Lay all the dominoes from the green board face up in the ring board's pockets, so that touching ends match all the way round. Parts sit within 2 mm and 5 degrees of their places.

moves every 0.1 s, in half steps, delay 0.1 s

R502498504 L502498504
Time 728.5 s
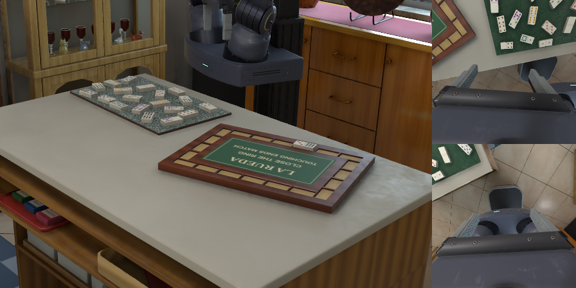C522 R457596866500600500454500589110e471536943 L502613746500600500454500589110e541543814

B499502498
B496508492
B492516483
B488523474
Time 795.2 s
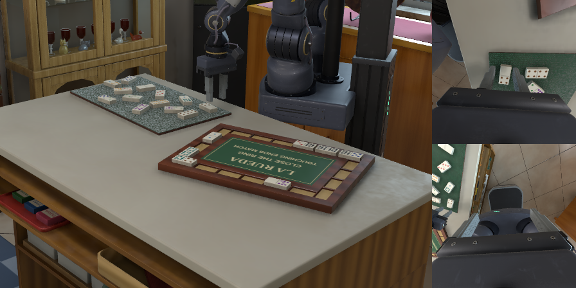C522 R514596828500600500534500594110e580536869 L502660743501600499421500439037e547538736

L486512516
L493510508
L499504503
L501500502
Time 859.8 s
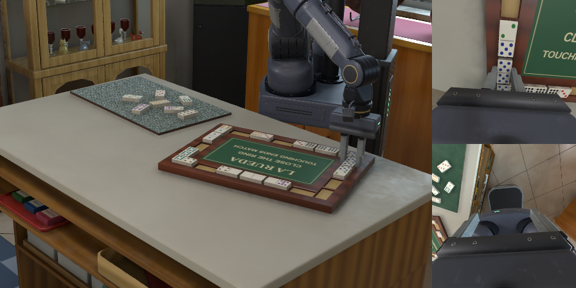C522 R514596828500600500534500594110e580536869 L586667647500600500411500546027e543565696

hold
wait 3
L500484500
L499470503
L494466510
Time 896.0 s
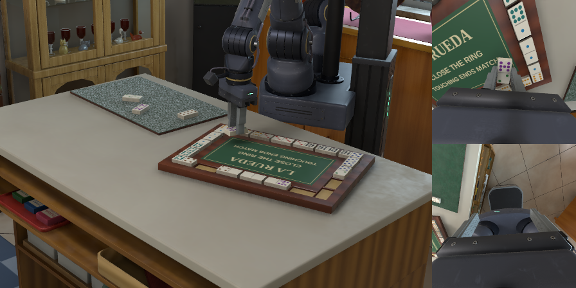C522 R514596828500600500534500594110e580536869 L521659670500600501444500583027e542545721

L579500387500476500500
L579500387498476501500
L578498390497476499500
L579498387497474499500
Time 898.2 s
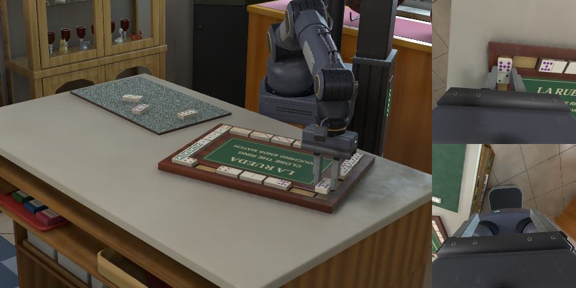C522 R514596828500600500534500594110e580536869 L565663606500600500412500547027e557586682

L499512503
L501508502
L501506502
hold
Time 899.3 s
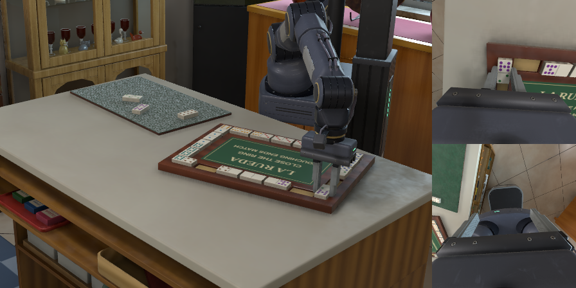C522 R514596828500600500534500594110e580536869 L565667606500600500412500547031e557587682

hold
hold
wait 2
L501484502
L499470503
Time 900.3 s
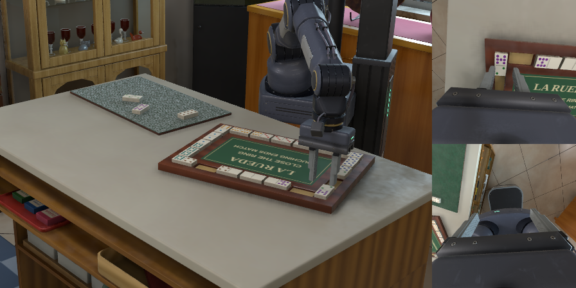C522 R514596828500600500534500594110e580536869 L563660610500600500412500547037e556582684

L450488578500506500500
L439492596500508500500
L431496610500508500500
L427498616500510500500
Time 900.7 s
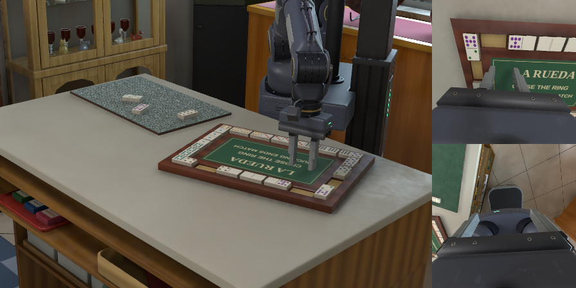C522 R514596828500600500534500594110e580536869 L552659626500600500414500551037e549566694

L426498619502510499500
L428498618503508501500
L424498620503508501500
L425498622502510499500
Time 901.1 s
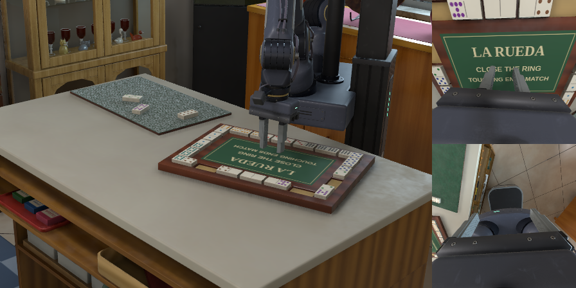C522 R514596828500600500534500594110e580536869 L536659651500600500418500557037e543552710

L425498622500510500500
L427498616501508502500
L426500619501508502500
L427500616502508499500
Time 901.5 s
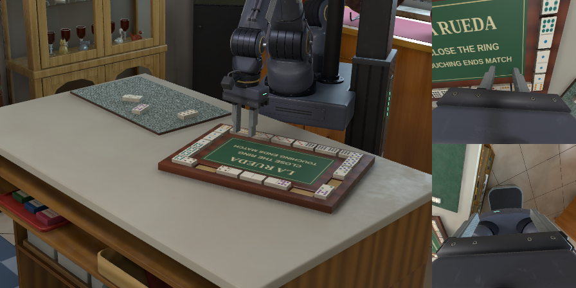C522 R514596828500600500534500594110e580536869 L520659676500600500422500562037e542544723

L428498618502510499500
L426498619501510502500
L424498620501510502500
L427498616501508502500
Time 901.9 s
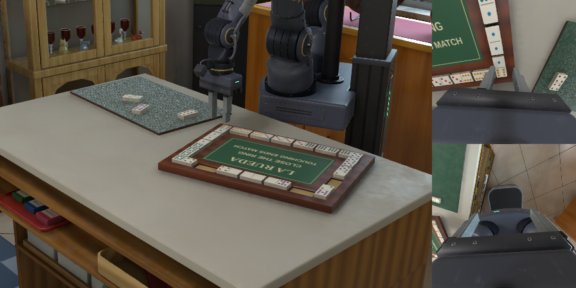C522 R514596828500600500534500594110e580536869 L502659703500600499427500568037e544540731

L432500609502508499500
L439504599502508499500
L448510583501506502500
L459512568501504502500e470518473
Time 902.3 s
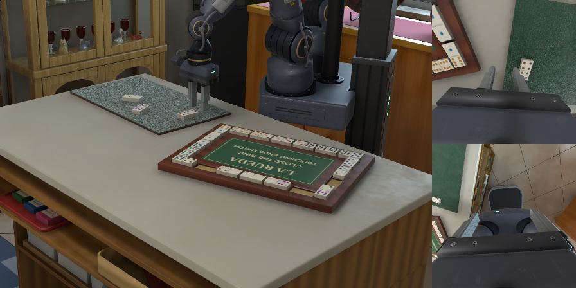C522 R514596828500600500534500594110e580536869 L489659722501600500431501572037e541541729

L473514548
L482516532
L489514519501502502500
L496508509
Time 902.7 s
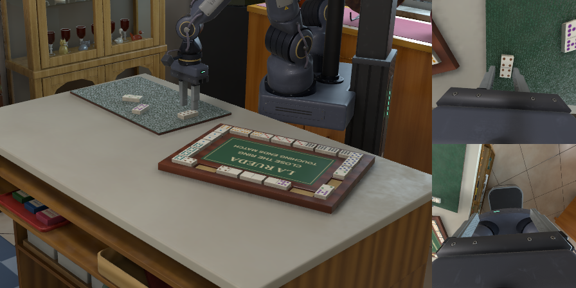C522 R514596828500600500534500594110e580536869 L484663731500600500431500573037e535545724

L500502504
hold
hold
hold
L503510501
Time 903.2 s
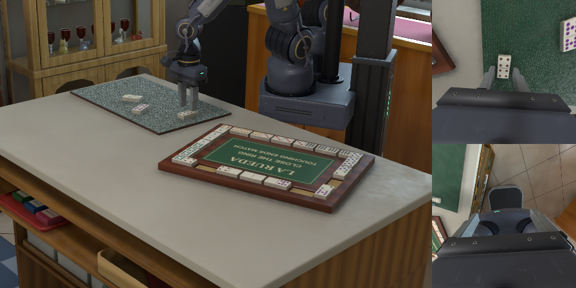C522 R514596828500600500534500594110e580536869 L483664732500600500432500573037e534546723

L503522501
L503524501
L502518499
hold
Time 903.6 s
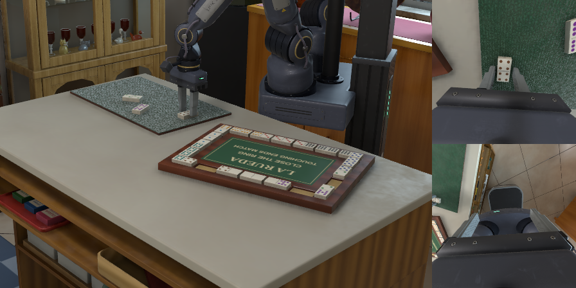C522 R514596828500600500534500594110e580536869 L483668732500600500432500573037e531547722

L503502501
hold
L503498501500500500478
hold
L503500501
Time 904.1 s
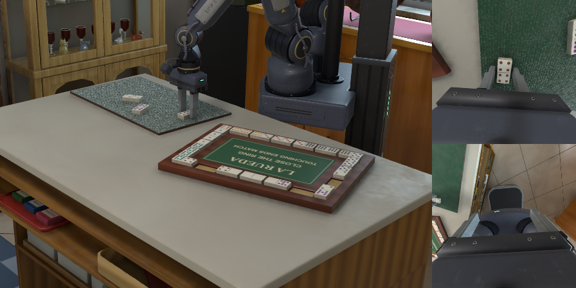C522 R514596828500600500534500594110e580536869 L483669732500600500432500573034e530548721

L503500501
hold
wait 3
L503478501
L502460499
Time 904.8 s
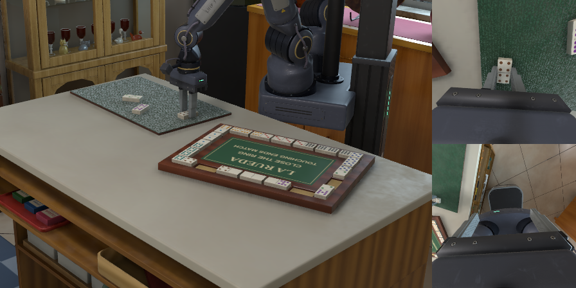C522 R514596828500600500534500594110e580536869 L483668732500600500432500573027e530548721

L504456491500504500500
L507466478500510500500
L508474460500516500500
L510482441500522500500
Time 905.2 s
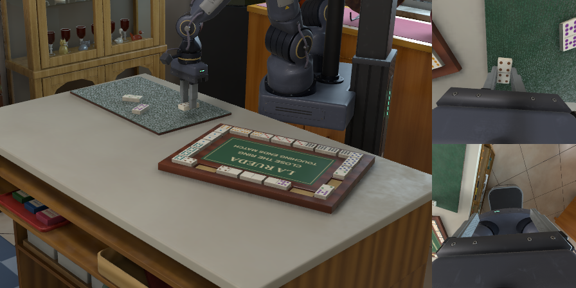C522 R514596828500600500534500594110e580536869 L484660727500600500437500578027e537544725

L515490416500530500500
L518494399500538500500
L520496386498542501500
L521498379498546501500
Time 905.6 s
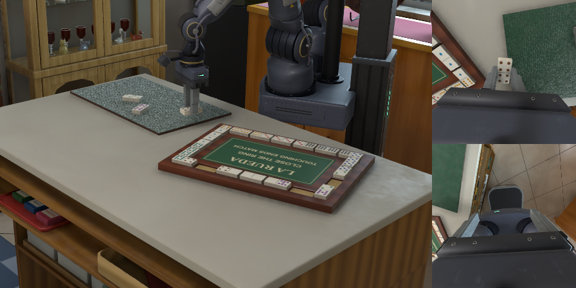C522 R514596828500600500534500594110e580536869 L487659710500600501455499589027e539544725

L522498376498548501500
L523498378499546498500e500524457
L522498376497548499500
L522498376498548501500
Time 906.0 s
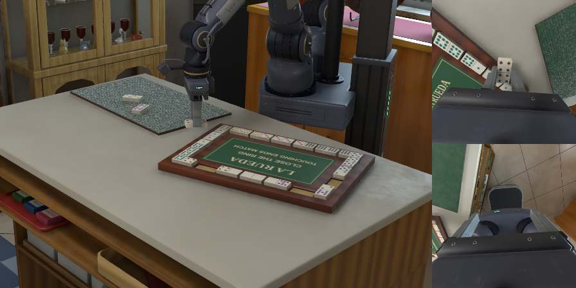C522 R514596828500600500534500594110e580536869 L491659684501600501487500599027e539547718

L522498376498548501500
L521498379500546500500
L520500386498544501500
L518502396498540501500
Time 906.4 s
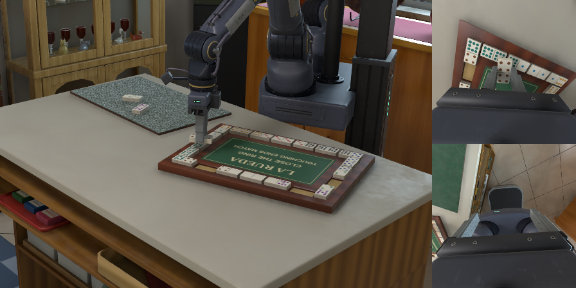C522 R514596828500600500534500594110e580536869 L495659658500600501521499598027e539555707

L517506415498532501500
L513508430498526501500
L508510451498520501500
L506508468499514498500
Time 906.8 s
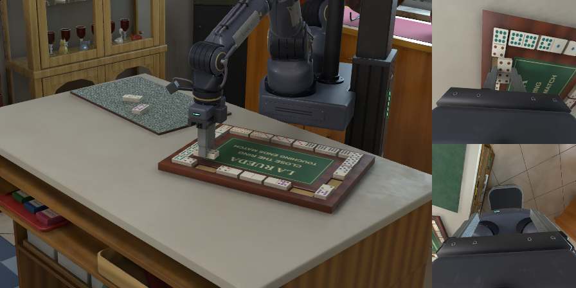C522 R514596828500600500534500594110e580536869 L498661640500600500543500590027e540566696

L504508482499508498500
L503504492
L501502497
hold
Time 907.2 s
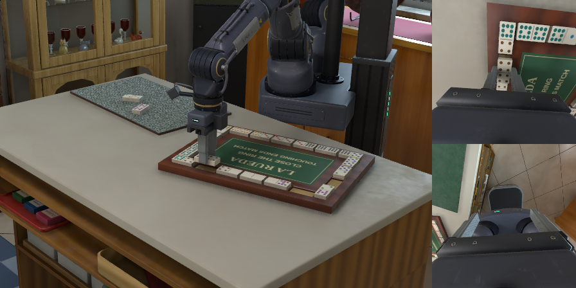C522 R514596828500600500534500594110e580536869 L499662637501600500547500589027e539568694

hold
hold
L502508504
L500516504
L501518502
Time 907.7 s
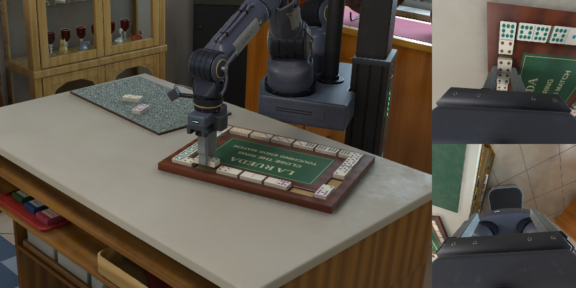C522 R514596828500600500534500594110e580536869 L499664637501600500546500589027e539569694

L501512502e506510490
L503508501e507508492
L503506501e503504496
hold
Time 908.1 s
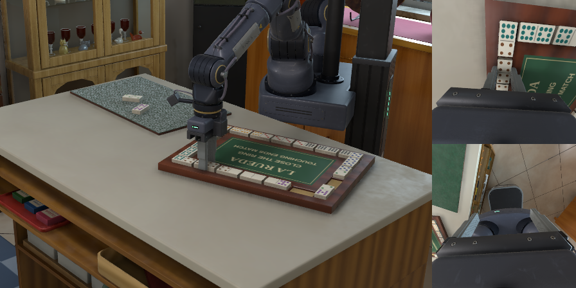C522 R514596828500600500534500594110e580536869 L499666637501600500546500589027e540570692

hold
hold
L501500502501500502510
L501498502
hold
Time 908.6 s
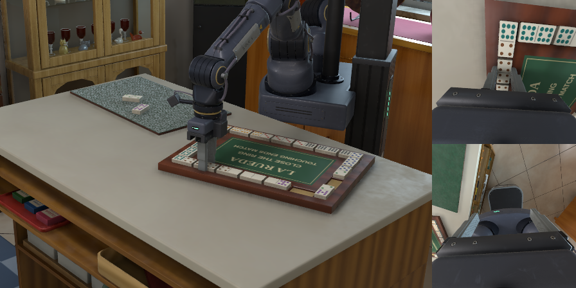C522 R514596828500600500534500594110e580536869 L499667637500600500546500589027e540570692

hold
hold
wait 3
L503484501
L502470504
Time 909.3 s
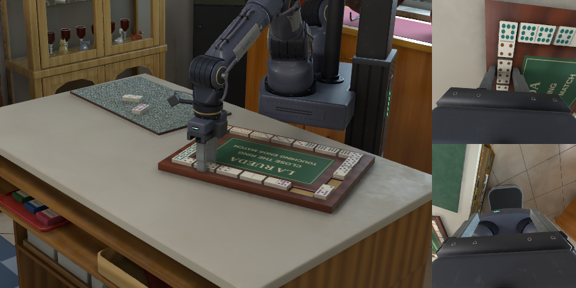C522 R514596828500600500534500594110e580536869 L499667637500600500546500589037e540571692

L497464511
L491472522
L483478540500498500500
L476484558
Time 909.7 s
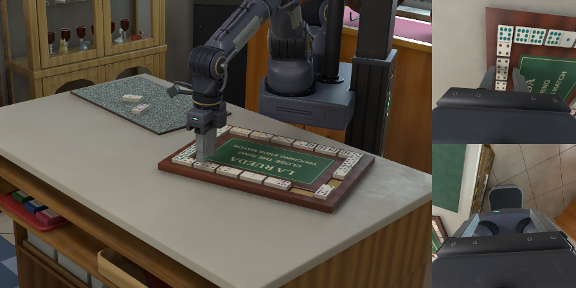C522 R514596828500600500534500594110e580536869 L498661639500600500546500589037e540567695

L465488581500496500500
L457494596500494500500
L451496611500494500500
L449498616500494500500
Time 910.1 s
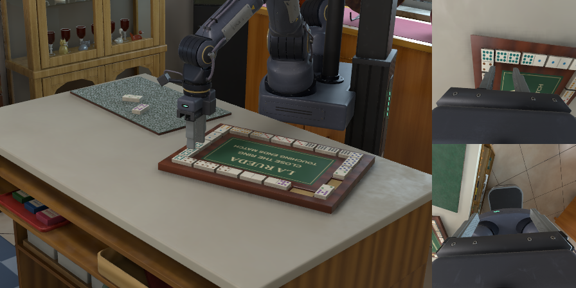C522 R514596828500600500534500594110e580536869 L490659655500600500544500590037e538559702

L449498616500494500500
L448498621502494499500
L449498619502494499500
L449498619500492500500
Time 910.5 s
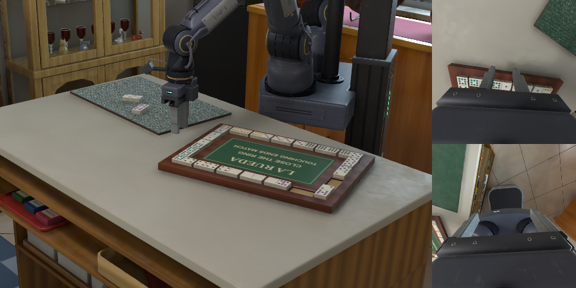C522 R514596828500600500534500594110e580536869 L479659679500600500540500592037e534554710

L447498620500492500500e477498516
L448498617501494502500e474504511
L449498619501494502500e467508510
L447496620500494500500
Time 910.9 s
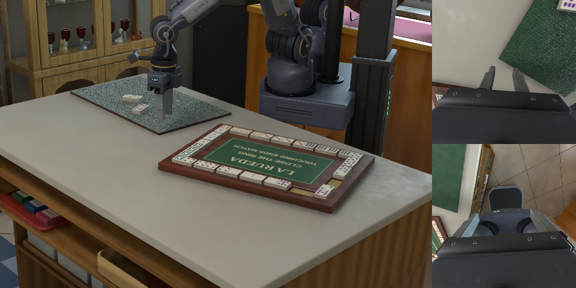C522 R514596828500600500534500594110e580536869 L466659707500600500534500594037e527553715

L448498621500494500500
L448498621500494500500
L448498621501494502500
L449498616503492501500
